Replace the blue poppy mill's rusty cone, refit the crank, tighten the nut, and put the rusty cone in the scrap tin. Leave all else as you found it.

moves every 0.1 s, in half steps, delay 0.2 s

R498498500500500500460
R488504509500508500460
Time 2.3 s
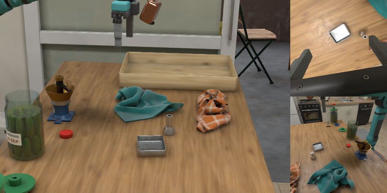C522 R482603620500600500525500597110

R471512522500520500460
R444524544500538500460
R417536565500556500474
R402548579500570500500
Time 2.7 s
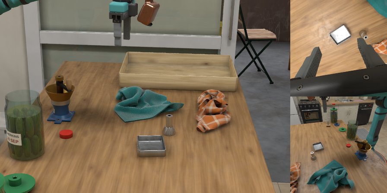C522 R478605623500600500535500594050

R393554587500576500500
R390556588500578500500
R389556589502580499500
R389558588501580499500
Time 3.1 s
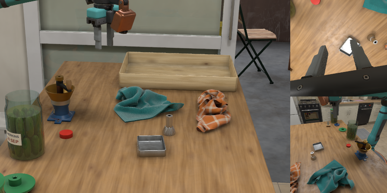C522 R463613636500600500567501574044

R391558588500580500500
R391558587502580501500
R392560589502580501500
R393560588502578501500
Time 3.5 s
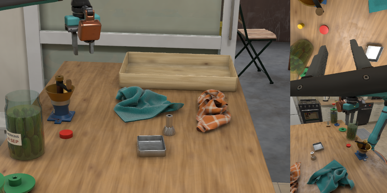C522 R441625653500600499596500528044

R395562584502576500500
R411558572502568500500
R432550555502554502500
R459534534502534502500
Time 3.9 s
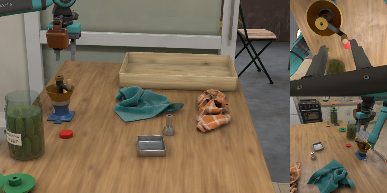C522 R423636668501600499598499482044

R482516517501516502500
hold
R499498503
hold
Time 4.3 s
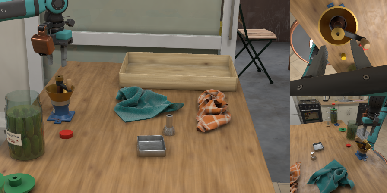C522 R418641672500600500594500467044

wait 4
R498498501
hold
hold
R501518508
R503540514
R505562513
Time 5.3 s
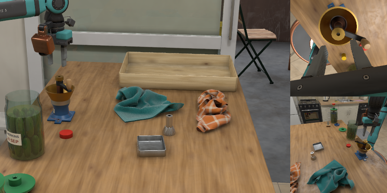C522 R418641672500600500595500468044

R501570508
R499560503
R498542501
R498522501
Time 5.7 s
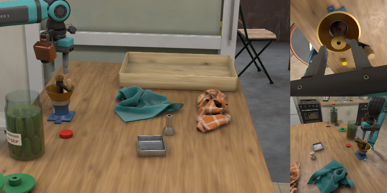C522 R419650674500600500595500468044

hold
hold
hold
R498498501500500500460
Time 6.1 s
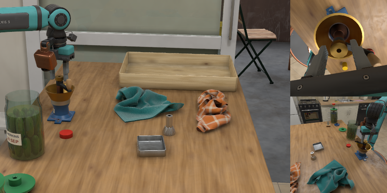C522 R419655674500600500595500468044

R498498501500500500460
R498498501500500500460
R498498501500500500490
R498498501500492500490
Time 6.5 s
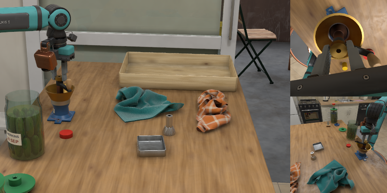C522 R419655674500600500595500468030

R498498501500456500490
R498498501502412499500
R498498501502378499500
R498498500500366500500
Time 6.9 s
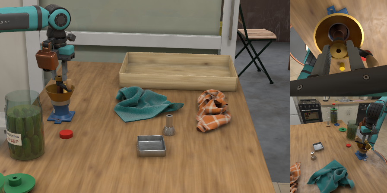C522 R419655674500600500599500489030

R498498500500364498500
R498496499501362498500
R498496499500362500500
R499496502500362500500
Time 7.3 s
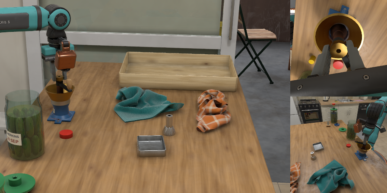C522 R419655674500600500576500565030

R498496501500362500500
R498496501502362499500
R498496500502362500500
R498496500500364500500
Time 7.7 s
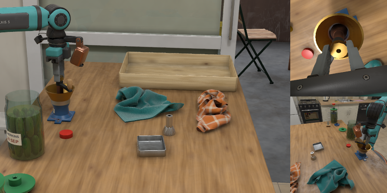C522 R419655674500600500502500600030

R498496502500364500500
R499494502500362500500
R499494502500362500500
R499494501500362500500
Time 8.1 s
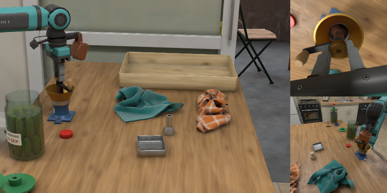C522 R419655674500600500427500569030

R498494501500362500500
R498494501500362500500
R498494502500362500500
R498494502500364500500
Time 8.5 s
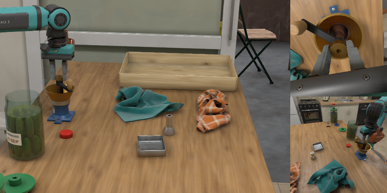C522 R419655674500600500400500491030

R498494501500364500500
R497494501500362500500
R499492502500362500500
R498492501500362500500
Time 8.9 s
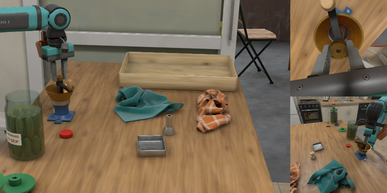C522 R419655674500600500439500420030

R498492501500362500500
R498492500500368500500
R498492500500404500500
hold
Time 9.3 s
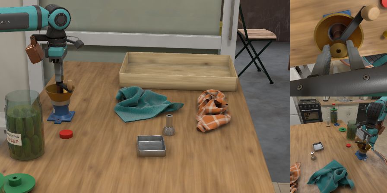C522 R419655674500600500508500400030

R497492501500484500500
hold
hold
R497492501500504500511
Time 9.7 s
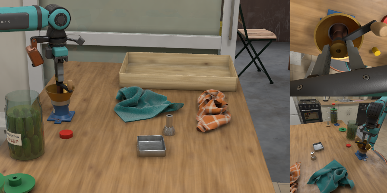C522 R419655674500600500539500408030

R497492501500514500500
R497494501500552500500
R498500499500590500500
R498500499500620500500
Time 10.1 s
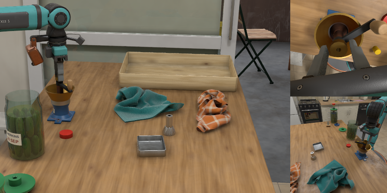C522 R419654674500600500530500405041

R498500500500628500500
R498500500500632500500
R498500500500632500500
R498498501500632500500
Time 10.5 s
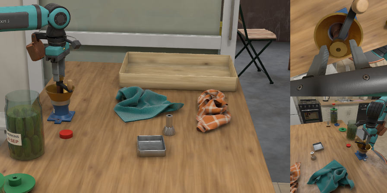C522 R419654674500600500457500410041

R498498501502630499500
R499500502501630498500
R497500501500630500500
R498500499500632500500
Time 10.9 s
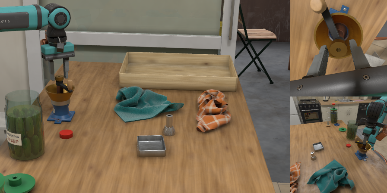C522 R419655674500600500405500468041

R498498500500632500500
R498498500500632500500
R498498501500630500500
R498500501500630500500
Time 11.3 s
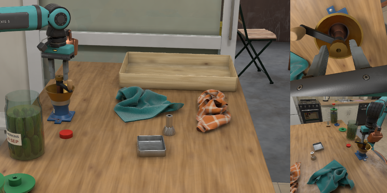C522 R419655674500600500411500546041

R498500501500632500500
R499500502500632500500
R499498502500632500500
R500498500500630500500
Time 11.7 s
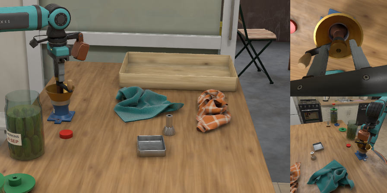C522 R419655674499600500471499596041

R498498500498630500500
R498500500498630500500
R498500501500632500500
R498500501500632500500
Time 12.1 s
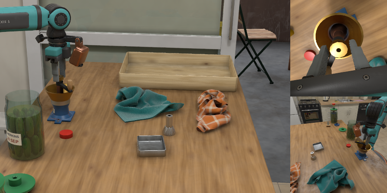C522 R419655674500600500548500588041

R498498501500632500500
R499500502500630500500
R499500502500630500500
R498500499500632500500
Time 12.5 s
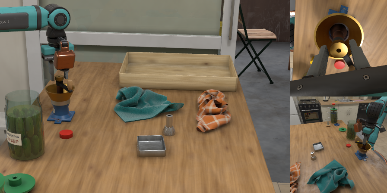C522 R419655674500600501594500535041

R498498500500632502500
R498498500500612502500
R498498501500568500500
R498500501500530500500
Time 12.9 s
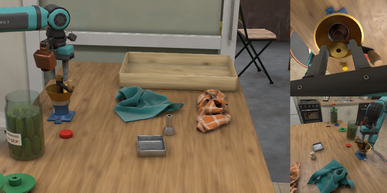C522 R419655674500600501587500451041

hold
hold
hold
R498498501500498500460
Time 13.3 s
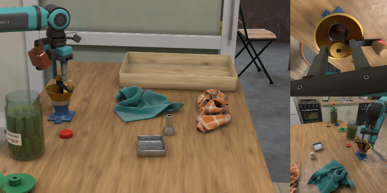C522 R419655674500600501580500440041

hold
hold
hold
R498498501500480500500
R498498501500438500500
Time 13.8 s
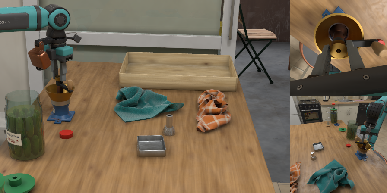C522 R419655674500600501580500440030

R498498501500398500500
R498496501499376498500
R498496501499370498500
R498496500500368498500
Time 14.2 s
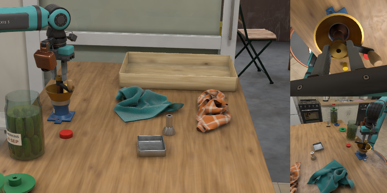C522 R419655674500600501599500486030

R498496500498368498500
R498496499499368498500
R497496501501368498500
R499496502500368500500
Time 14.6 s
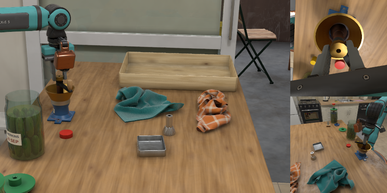C522 R419655674500600500579500561030

R498496501500368500500
R498496501502368499500
R498494501501368497500
R498494500502368498500
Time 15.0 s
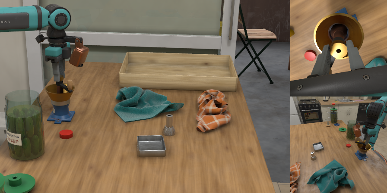C522 R419655674499600500511500599030

R498494500500366500500
R498494501500368500500
R499494502500368500500
R499494502501368498500
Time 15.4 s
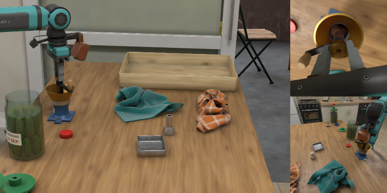C522 R419655674500600499435500576030

R498494501502368499500
R498494501500368500500
R498494501500368500500
R498494500500368500500
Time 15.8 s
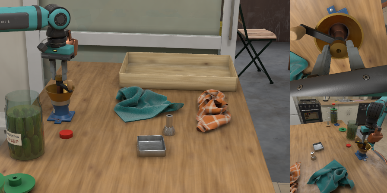C522 R419655674500600500400500507030

R498492502500368500500
R497492501500368500500
R497492501500368500500
R499492501500368500500
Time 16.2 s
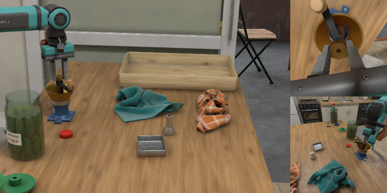C522 R419655674500600500426500433030

R498492501500368500500
R498492501500366500500
R498492500500370500500
R498492500500404500500
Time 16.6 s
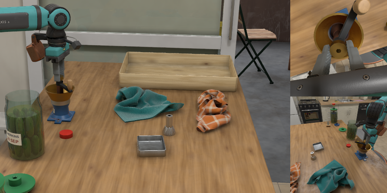C522 R419655674500600500498500400030

R498492502500448500500
hold
hold
hold
